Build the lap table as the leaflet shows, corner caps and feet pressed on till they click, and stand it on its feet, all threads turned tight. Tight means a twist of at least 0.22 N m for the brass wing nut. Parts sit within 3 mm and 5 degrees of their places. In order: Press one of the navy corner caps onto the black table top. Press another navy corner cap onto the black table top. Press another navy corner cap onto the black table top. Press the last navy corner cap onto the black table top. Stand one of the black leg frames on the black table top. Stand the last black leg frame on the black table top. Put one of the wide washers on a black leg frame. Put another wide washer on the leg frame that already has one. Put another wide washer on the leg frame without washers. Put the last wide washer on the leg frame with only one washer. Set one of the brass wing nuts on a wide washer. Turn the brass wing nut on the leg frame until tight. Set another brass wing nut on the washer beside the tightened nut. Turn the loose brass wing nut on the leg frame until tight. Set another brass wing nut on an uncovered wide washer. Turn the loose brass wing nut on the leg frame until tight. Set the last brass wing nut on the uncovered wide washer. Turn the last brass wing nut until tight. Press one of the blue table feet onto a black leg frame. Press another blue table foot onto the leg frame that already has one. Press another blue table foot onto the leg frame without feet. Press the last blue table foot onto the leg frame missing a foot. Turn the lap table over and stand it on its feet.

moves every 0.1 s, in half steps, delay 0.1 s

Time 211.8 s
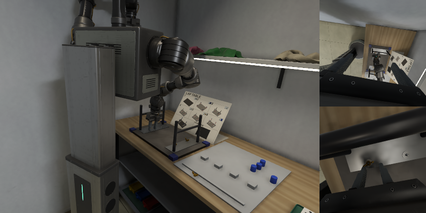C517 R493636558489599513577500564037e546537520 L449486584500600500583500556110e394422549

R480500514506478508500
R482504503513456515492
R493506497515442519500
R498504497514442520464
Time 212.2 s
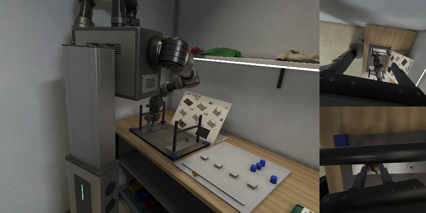C517 R489637560480597515561501579037e545537520 L448487585500600500583500556110e394422549

R499500498509464513500
R502500499503486505500
hold
hold
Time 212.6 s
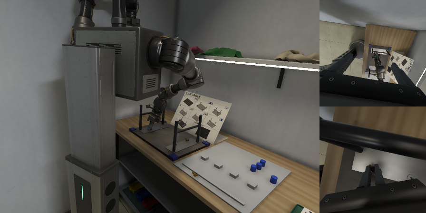C517 R489637560469594514542500591012e550537518 L449486584500600500583500556110e394422549

hold
hold
R501500502500516500500
R501500502500532500500
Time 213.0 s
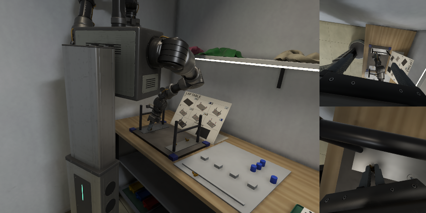C517 R489637560470594515543500590012e550537518 L449486584500600500583500556110e394422549

R501500502500540500500
R501500502500542500500
R501500502500542500500
R501500502500540500500
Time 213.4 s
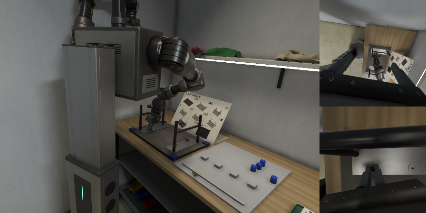C517 R489637560475594523567500575012e552540516 L448486584500600500583500556110e394422549

R501500502500540500500
R501500502501540502500
R501500502501540502500
R501500502498540501500
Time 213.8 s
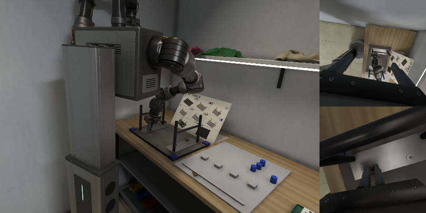C517 R489637560482594529585500553012e552543515 L448486584500600500583500556110e394422549

R501500502498532501500
R501500502500522500500
R501500502500516500500
R500500500500498500500
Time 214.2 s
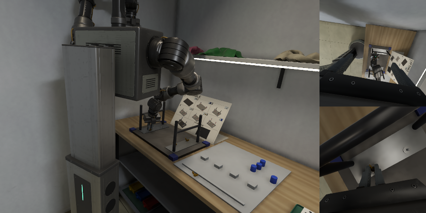C517 R489637560488594531593500537012e550546514 L449486584500600500583500556110e394422549

hold
hold
hold
hold
R500500500500498500518
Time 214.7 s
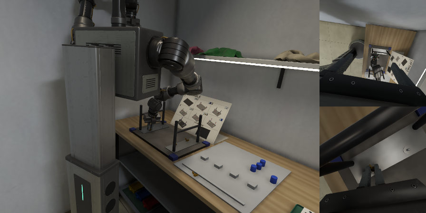C517 R489637560487594531592500538012e550546514 L449486584500600500583500556110e394422549

hold
hold
hold
R499496498
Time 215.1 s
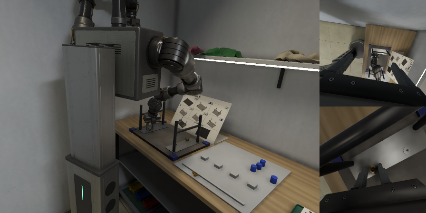C517 R489637560487594531592500539030e550545514 L449486584500600500583500556110e394422549

R499480498
R502464496
R506462481501498502500
R509472457503494501500
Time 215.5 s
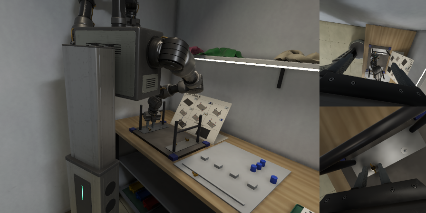C517 R490632560487594531592500539030e551543515 L449486584500600500583500556110e394422549

R517488420506492501500
R525500392506490501500
R527508374507490503500
R526510370507490500500
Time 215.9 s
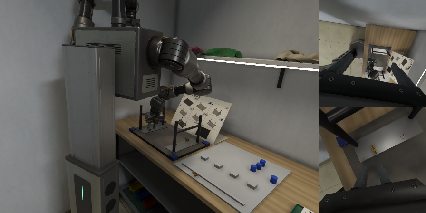C517 R493630542484593534589499545030e561544509 L448487585500600500583500556110e394422549

R526508370508492497500
R526504370505492497500
R531504369502492496500e555528421
R538504372498492494500e557528407
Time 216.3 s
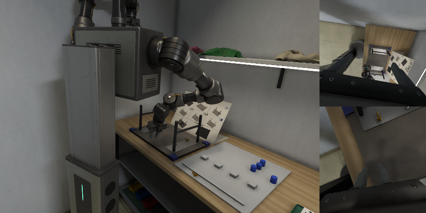C517 R498631514483591537586495550030e574551494 L449486584500600500583500556110e394422549

R548506376494490495500e565524380
R556508381491488497500e575516345
R568508384490486500500e578496314
R576506392490484502500e571470312
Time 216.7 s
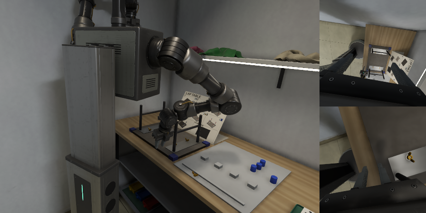C517 R508633488484594531582495557030e587555469 L449487585500600500583500556110e394422549

R586502399491482504500
R593496406493482507500
R597488411497484507500
R597484408499484506500
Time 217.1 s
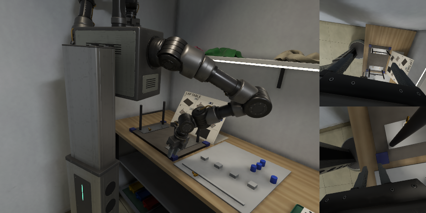C517 R527633467477594523575502566030e599544432 L449486584500600500583500556110e394422549

R593480409501486502500
R585480412503488498500
R568490426503490498500
R550504446503492498500
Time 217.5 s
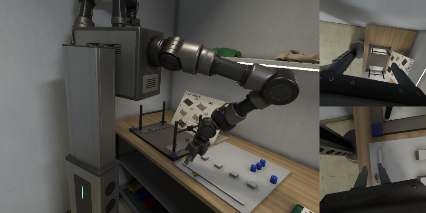C517 R545629448474594522568501573030e601523404 L449486584500600500583500556110e394422549

R526518475
R509524492500498500500
R502520499
R500510500
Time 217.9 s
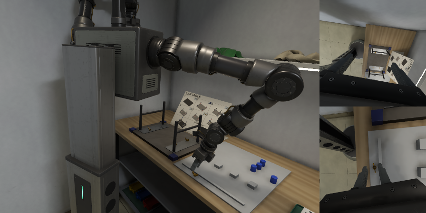C517 R550632443474594523566500575030e599519398 L449486584500600500583500556110e394422549

R499504498
hold
hold
hold
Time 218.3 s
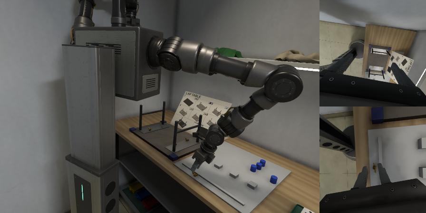C517 R550633442474594523566500575030e599520399 L449486584500600500583500556110e394422549

R501500502500500500494
R504504499
R508510494499502498488
R510518493
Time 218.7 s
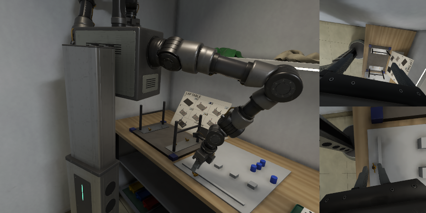C517 R550634442474594523566500575020e599520399 L449486584500600500583500556110e394422549

R508520494500502500496
R505518497
R503516498
R500510500
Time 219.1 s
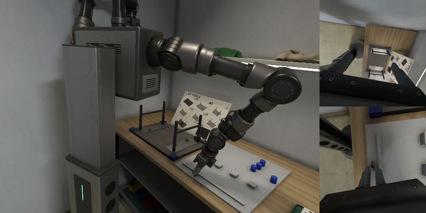C517 R552638441475594523567500574014e599522400 L449486584500600500583500556110e394422549

R500506500
hold
hold
hold
R501500502500500500486
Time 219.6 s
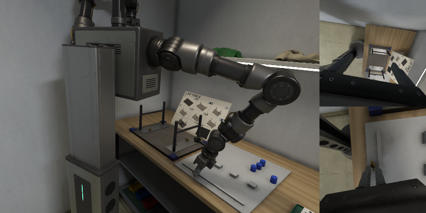C517 R552639441475594523567500574014e599523401 L449486584500600500583500556110e394422549

hold
hold
hold
hold
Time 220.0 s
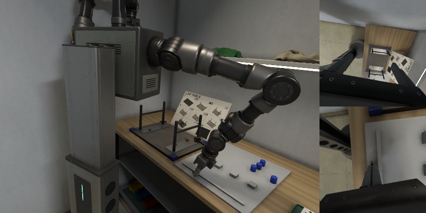C517 R552639441475594523567500574002e599523401 L449486584500600500583500556110e394422549

hold
R498494501
R500488500
R501482502
R505482504
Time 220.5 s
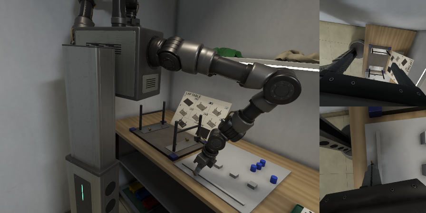C517 R552637442475594523567500574002e599522400 L449486584500600500583500556110e394422549

R515486511
R525492522
R535496529
R538502534
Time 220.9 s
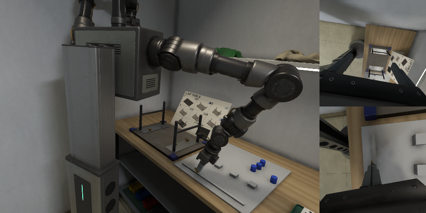C517 R556635445475594523567500574002e599519399 L449486584500600500583500556110e394422549

R536510531e509504523
R529514524
R521514517
R511512509499500498500
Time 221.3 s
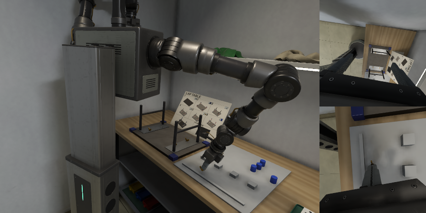C517 R563637450474594523567500574002e601520403 L449486584500600500583500556110e394422549

R503510505
R500506500
R500504500
hold
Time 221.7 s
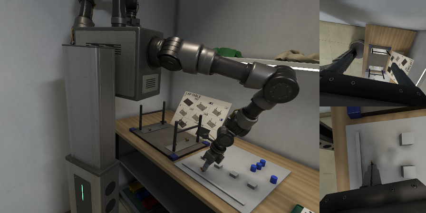C517 R564639451475594522567500574002e601522405 L449486584500600500583500556110e394422549

hold
hold
R499500498500500500514
hold
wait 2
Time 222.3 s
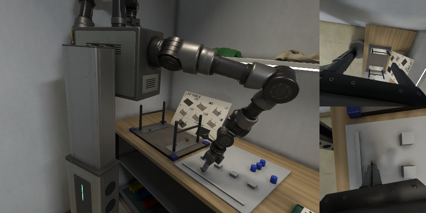C517 R564639451475594522567500574010e601522405 L449486584500600500583500556110e394422549

hold
hold
R498498501500500500510
R496496505
R493494507500500500504
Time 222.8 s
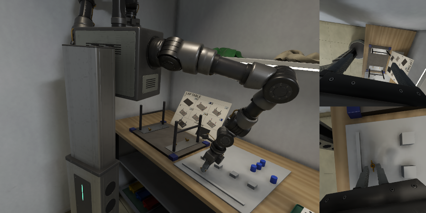C517 R564639451475594522567500574026e601522405 L449486584500600500583500556110e394422549

R491494508
R493496507
hold
hold
